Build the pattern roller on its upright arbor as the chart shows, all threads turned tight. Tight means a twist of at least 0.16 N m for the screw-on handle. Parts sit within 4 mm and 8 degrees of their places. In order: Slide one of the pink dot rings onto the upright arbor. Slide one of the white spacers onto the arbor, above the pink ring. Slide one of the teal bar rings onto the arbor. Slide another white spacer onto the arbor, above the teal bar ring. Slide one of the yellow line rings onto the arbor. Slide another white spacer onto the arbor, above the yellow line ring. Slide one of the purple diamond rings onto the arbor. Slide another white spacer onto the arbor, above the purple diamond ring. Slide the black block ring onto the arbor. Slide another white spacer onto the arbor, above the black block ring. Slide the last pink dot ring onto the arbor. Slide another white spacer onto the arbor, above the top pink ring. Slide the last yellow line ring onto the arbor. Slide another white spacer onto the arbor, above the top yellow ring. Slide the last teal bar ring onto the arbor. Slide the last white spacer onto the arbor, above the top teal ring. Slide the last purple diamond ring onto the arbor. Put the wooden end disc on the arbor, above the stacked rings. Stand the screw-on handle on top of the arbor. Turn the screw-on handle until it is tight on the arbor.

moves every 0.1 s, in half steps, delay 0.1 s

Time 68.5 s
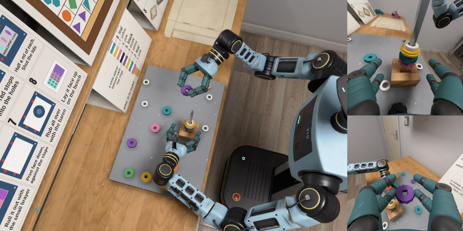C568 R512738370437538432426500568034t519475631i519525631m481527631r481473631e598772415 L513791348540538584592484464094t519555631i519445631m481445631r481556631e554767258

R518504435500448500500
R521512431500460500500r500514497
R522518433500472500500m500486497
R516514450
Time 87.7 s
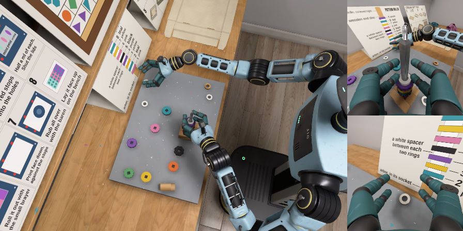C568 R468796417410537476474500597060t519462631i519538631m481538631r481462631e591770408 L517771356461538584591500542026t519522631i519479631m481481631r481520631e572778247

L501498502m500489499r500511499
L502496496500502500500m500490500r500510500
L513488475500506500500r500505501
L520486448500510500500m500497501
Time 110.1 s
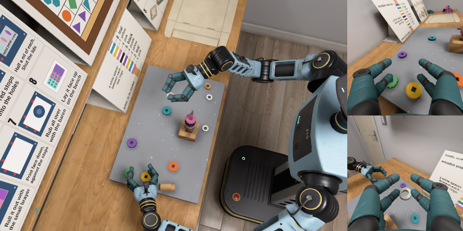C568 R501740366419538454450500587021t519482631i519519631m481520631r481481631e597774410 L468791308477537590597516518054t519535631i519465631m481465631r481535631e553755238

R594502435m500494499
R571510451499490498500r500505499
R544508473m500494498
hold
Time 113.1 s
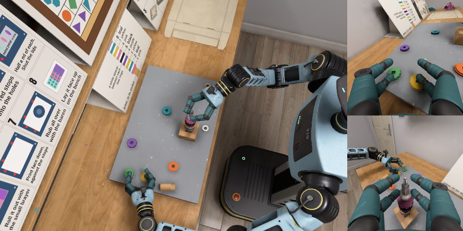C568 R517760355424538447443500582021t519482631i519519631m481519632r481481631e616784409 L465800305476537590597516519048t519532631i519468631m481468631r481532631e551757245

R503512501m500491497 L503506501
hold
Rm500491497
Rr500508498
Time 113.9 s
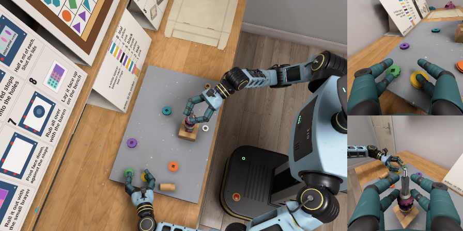C568 R517762355424538447443500582021t519482631i519519631m481519631r481481631e617784410 L465801305476538590597516519048t519532631i519468631m481468631r481532631e551757246

Le509530525
Le509532530
Le508530532
Rr500509497 Le508530535
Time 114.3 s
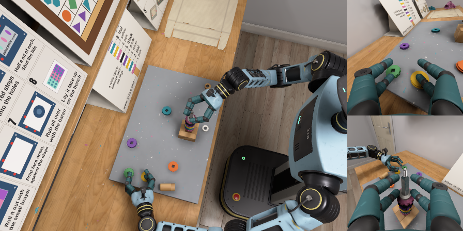C568 R517762355424538447443500582021t519482631i519519631m481519631r481481631e617784410 L465801305477538590597516518048t519532631i519468631m481468631r481532631e552762249

hold
Lr500501500e503516524
hold
hold
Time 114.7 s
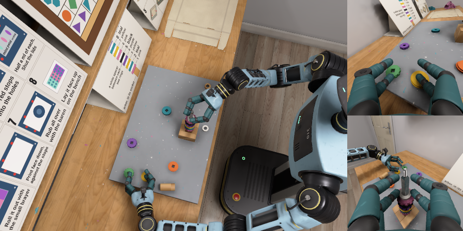C568 R517762355424538447443500582021t519482631i519519631m481519631r481481631e617784410 L465801305477538590597516519048t519532631i519468631m481468631r481532632e553765253

Rr500510497
Lr500502499
hold
hold
Rm500490496 Le497494495
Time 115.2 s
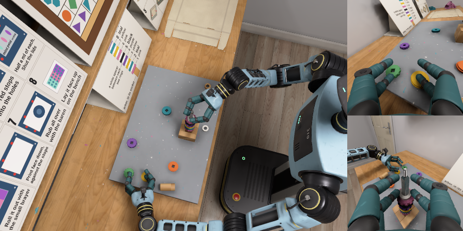C568 R517762355424538447443500582021t519482631i519519631m481519631r481481631e617784410 L465801305476538590597516519048t519532631i519468631m481468631r481532631e553765253

Le494488487
Le493482481
Rt500494500i500506500m500496498r500504498 L501498502r500502501e492480479
Rt500491500i500508500m500500498r500500498 L503500512e492486491
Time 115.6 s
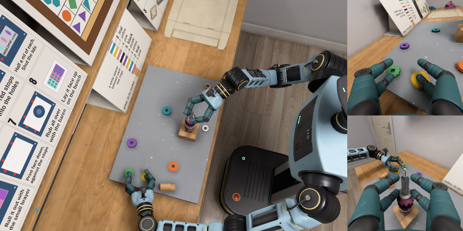C568 R517762355424538447443500582023t519481631i519519631m481519631r481481631e617784410 L465801305476538590597516519048t519532631i519468631m481468631r481532630e553763251

Rm500502498r500498498 L501502528r500502501e491492505
R500498500t500496500m500503499r500497499 L500502545
R505496504m500503500r500497500 L498502558
R521490515500498500500i500501500m500504500r500496500 L498502565
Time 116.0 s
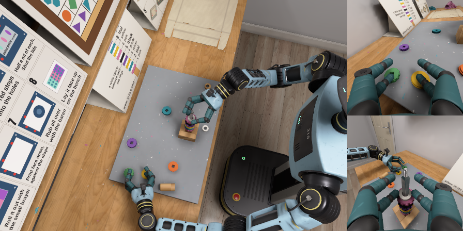C568 R517762355424538447443500582037t519473631i519526631m481522629r481478630e617784410 L465801310477538590597516519048t519532631i519468631m481468631r481532631e552762252

R543486535500494500500m500505501r500495501 L499502567
R562496558500484500500 L499502564
R573512580500474500500m500503502r500497501 L500500557
R571538592500464500500 L502488541501494502500
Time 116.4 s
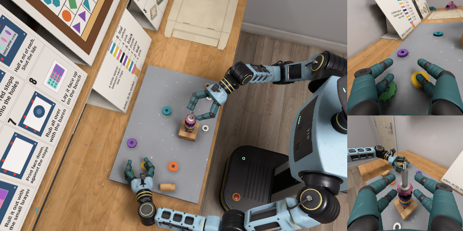C568 R524762362427538443438500579037t519473631i519527631m481526630r481474631e624782417 L464801319477538590597515519048t519532631i519468631m481468631r481532631e550763257

R564556599500458500500e585466570 L504476526501486502500
R553568601498454501500e568470552 L506470513503474501500
R547576600498452501500e544476534 L509474504503462498500r500500501
R544582598498452501500e523484521 L513480502505454497500r500499500
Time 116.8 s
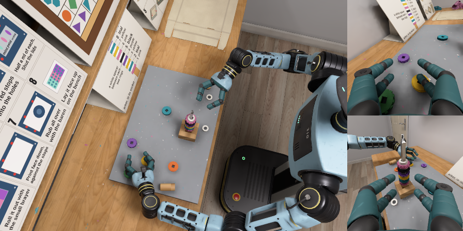C568 R533772377442539428422500562037t519473631i519527631m481527631r481473631e636778426 L464798323467538586594515529049t519532631i519468631m481468631r481534631e555766252

R540588595498454501500e504488514 L513486502507452496500
R534594589498456501500 L514488503508450498500
R531598582498462501500 L514492503508450498500
R525592567498470501500 L518494506508452498500
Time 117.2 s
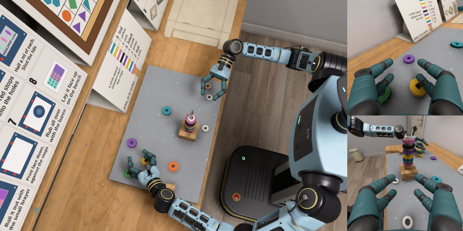C568 R539786391461538416410500543037t519473631i519527631m481527631r481473631e636776428 L465797323446537575583512554049t519532631i519468631m481468631r481533631e561767243

R522578550 L519492512508454498500e531524493
R514554531500490500500 L519490512511454498500e551560530
L515490509509450499500e569584566
L510494501508448498500e577592591
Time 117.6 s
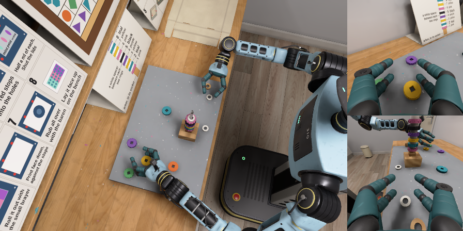C568 R542796397467537413406500535037t519473631i519527631m481527631r481473631e635776428 L467796325430535562569509572049t519532631i519468631m481468631r481533631e567774244

L509498495505444497500e580586611
L507502493504444495500e578574623
L510504494504444495500e575558630
L511504495506444494500
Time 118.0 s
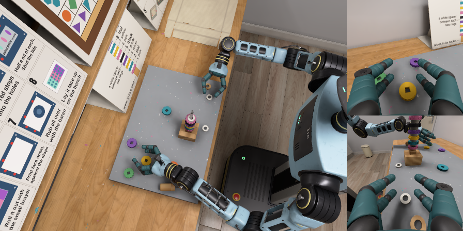C568 R542796397468537413406500535037t519473631i519527631m481527631r481473631e634776428 L468795324416535542547505588049t519533631i519468631m481468631r481533631e579785260

L514504496506446494500
L516504499506446494500e555512628
L517506501504448495500e546500617
L513504502502462496500e530496587
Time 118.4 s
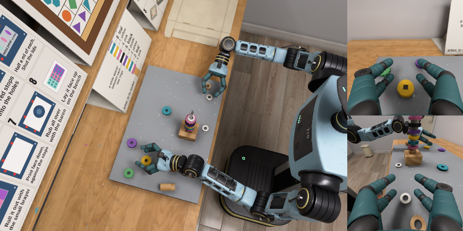C568 R542796398468537413406500535037t519473631i519527631m481527631r481473631e634776428 L470795324409536519521501598049t519533631i519468631m481468631r481533631e588789279

Le516494553
hold
hold
hold
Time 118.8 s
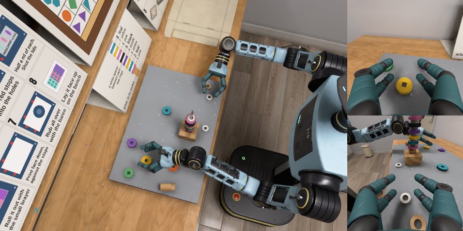C568 R542796398468537413406500535037t519473631i519527631m481527631r481473631e634776428 L471796324408537510511500599049t519533631i519468631m481468631r481533631e590788285

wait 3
L501500497
L500500496
hold
hold
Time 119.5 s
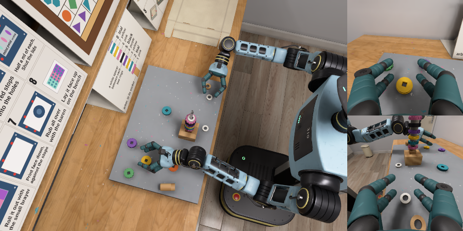C568 R542796398468537413406500535037t519473631i519527631m481527631r481473631e634776428 L471796324408537510511500599049t519533631i519468631m481468631r481533631e590788285

hold
hold
L505512497
L507524496
L507534496
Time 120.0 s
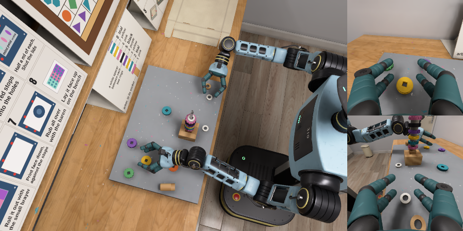C568 R542796398468537413406500535037t519473631i519527631m481527631r481473631e634776428 L471797324408537510511500599049t519533631i519468631m481468631r481533631e590788285

L505536497500498500500
L503532498
L503528498
hold
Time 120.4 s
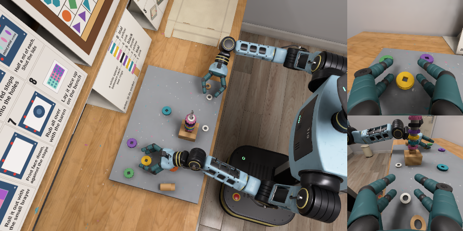C568 R542796398468537413406500535037t519473631i519527631m481527631r481473631e634776428 L471803323408537509510501599049t519533631i519468631m481468631r481533631e592788286

hold
hold
hold
L502500499t500495500i500505500m500505500r500495500
hold
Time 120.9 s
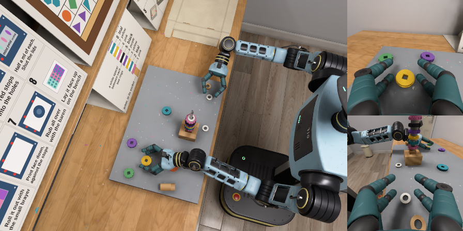C568 R542796398468537413406500535037t519473631i519527631m481527631r481473631e634776428 L472804323408537509510500599047t519532631i519468631m481468631r481532631e592788286

L503500498t500495500i500505500m500505500r500495500
Lt500496500i500504500m500505500r500494500
Li500505499m500505499r500494498
L501496497t500491498i500514497m500514497r500484496
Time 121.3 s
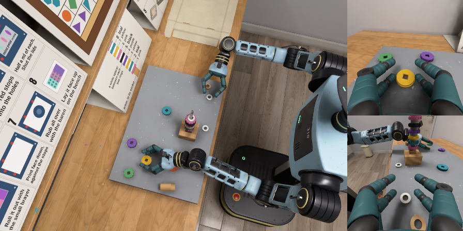C568 R542796398468537413406500535037t519473631i519527631m481527631r481473631e634776428 L472804323408537509510500599036t519526631i519474631m481473631r481529632e592788286

L502478499t500487496i500521493m500522493r500476492
L503452501t500490497i500517495m500520494r500479494e491500494
L509418504t500506502i500491502m500501500r500497500
L515392509
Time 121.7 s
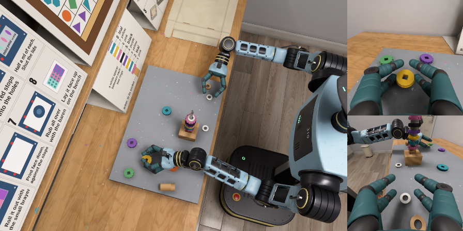C568 R542796398468537413406500535037t519473631i519527631m481527631r481473631e634776428 L472798324408538509510501599010t519516628i519490627m481474631r481527631e592788286

L523372514e486494511
L531364521m500503500r500495500e472494503
L538360528m500504500e468490508
L545364531500502500500r500494500e459488506
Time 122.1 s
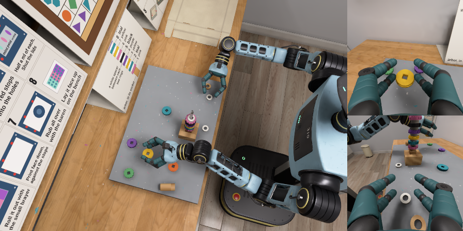C568 R542797398468537413406500535037t519473631i519527631m481527631r481473631e634776428 L476779327408538509510501599034t519525631i519475631m481472631r481527632e589788287

L549370533501508502500m500505500e454486502
L550382532500516500500m500506499r500494499e458488500
L546402528502528499500e463490493
L538420524502540499500m500507499
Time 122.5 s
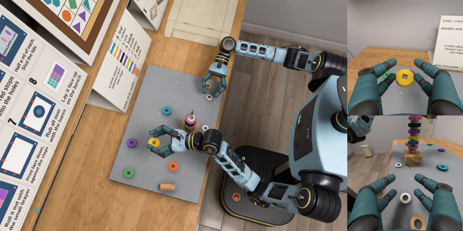C568 R542796398468537413406500535037t519473631i519527631m481527631r481473631e634776428 L483760332409537515517500599034t519525631i519475631m481472632r481527632e583786287

L533436520500548500500r500493498
L529444517500552500500m500508498
L528450515501552502500
L528454515501552502500m500509498
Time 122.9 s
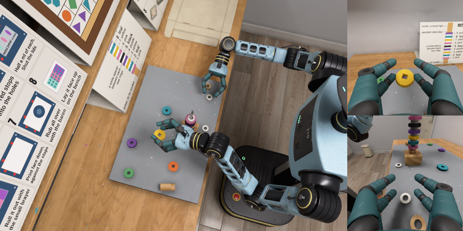C568 R542796398468537413406500535037t519473631i519527631m481527631r481473631e634776428 L488751336416538538541500591034t519525631i519475631m481473632r481527632e578785283

L528458515501552502500r500492498
L528460515500552500500m500509498
L527462514500552500500r500491498
L528464515500554500500m500510498
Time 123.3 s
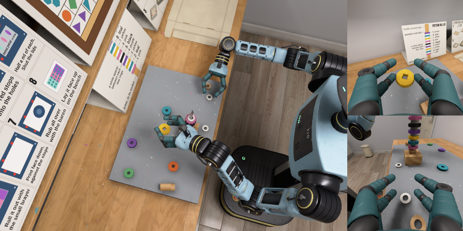C568 R542796398468537413406500535037t519473631i519527631m481527631r481473631e634776428 L493745339429538559564500577034t519525631i519475631m481473632r481527632e573783280

L528466515500554500500r500490497
L529468517503554501500m500510497
L532470518502552499500
L533472520502552499500m500511497r500489497
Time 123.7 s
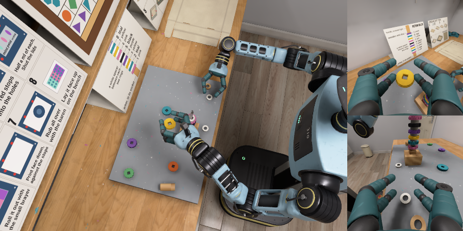C568 R542796398468537413406500535037t519473631i519527631m481527631r481473631e634776428 L497740343448538577583500556034t519525631i519475631m481473631r481527631e567780278

L537476522502552499500
L538480524500552500500m500511497
L541486524501552502500m500512497r500488497
L545490527501552502500
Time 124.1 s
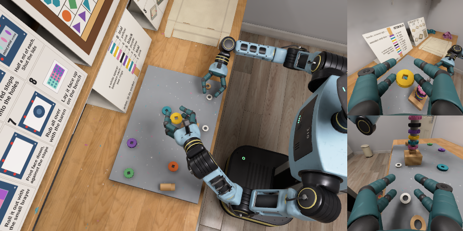C568 R542796397468537413406500535037t519473631i519527631m481527631r481473631e634776428 L504737347471538588595500531034t519525631i519475631m481473631r481527631e562776278

L548498529502552499500
L553508533502550499500r500487497
L555516536502540499500m500513497
L557522535500526500500
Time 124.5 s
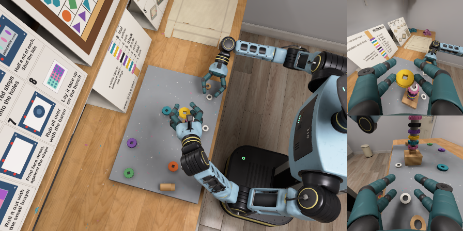C568 R542796397468537413406500535037t519473631i519527631m481527631r481473631e634776428 L512738352495537593600500506034t519525631i519475631m481473631r481527631e560775280

L542518526500514500500r500486497
L527508514m500514497
hold
L504500500r500485497
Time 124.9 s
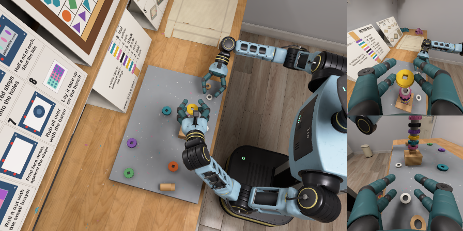C568 R542796398468537413406500535037t519473631i519527631m481527631r481473631e634776428 L517740356500538593600500500034t519525631i519475631m481473631r481527631e562776281

hold
Lm500515497
hold
Rt500501500i500498500m500498500r500501500 L502500499m500515496r500484496
R501504497t500504499i500493498m500493498r500506499 L502510499500502500500m500516496
R501508497t500501500i500499500m500498500r500500501 L502520499500504500500
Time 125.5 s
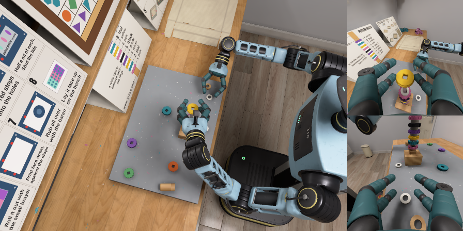C568 R542796398468537413406500535036t519474631i519526631m481526631r481474631e634776428 L517740356500538593600500499034t519525631i519475631m481473632r481527632e562776281

R501516497t500501500r500501500 L501532497
R501524497 L501538497m500516495r500483495
R502530496i500501500m500501500 L501544497
R502532496 L501550497m500517495
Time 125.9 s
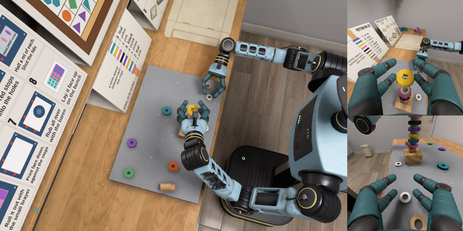C568 R542799397468537413406500535034t519475631i519525631m481525631r481475631e634777427 L517745356502537593600500498034t519525631i519475631m481474632r481527632e565778279

R502528496 L501560497r500482495
R501522497r500499500 L502568499
L502564499m500517495r500482494
L502552499
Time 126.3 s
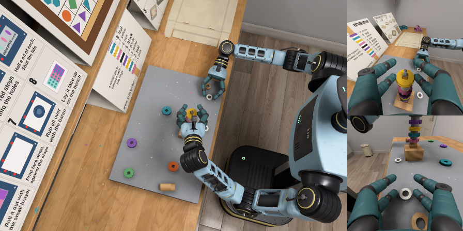C568 R542804397468537413406500535034t519475631i519525631m481525631r481475631e634778426 L517754356502537593600500498034t519525631i519475631m481474631r481527632e570782277

L503534498m500518495r500481494
hold
Lm500518494
Rm500501500 Lr500481494
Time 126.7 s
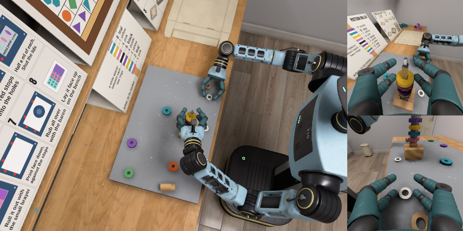C568 R542804397468537413406500535034t519475631i519525631m481525631r481475631e634778426 L517760356502537593600500498034t519525631i519475631m481474631r481526631e572783276

Lm500519494
hold
Rt500505500i500495500m500496500r500504500 Lt500506500i500494501m500513496r500487495
Lt500513500i500487500m500505497r500494497
R501502502t500505500m500495500 L500498500i500488500m500503498r500497497
